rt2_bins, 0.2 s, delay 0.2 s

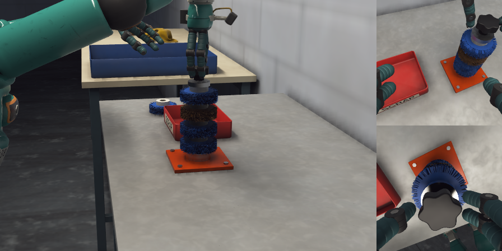R 595 -102 230, 0 0 -100, -47 -88 0, 54, tips 0 -36 145, 12 35 147, -12 35 146. L 511 63 260, 66 -39 -65, -51 -86 0, 104, tips 0 61 145, 12 -60 147, -12 -60 147. Base. Camera 222 -1274 464, 27 92 -29, 96 -28 0

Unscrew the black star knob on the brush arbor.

0 128 128 128 128 128 47 146 128 128 128 128 128 128 128 128 128 128 128 128 128 128 128 45 128 128 128 128 128 128 128 128 128 128 128 128
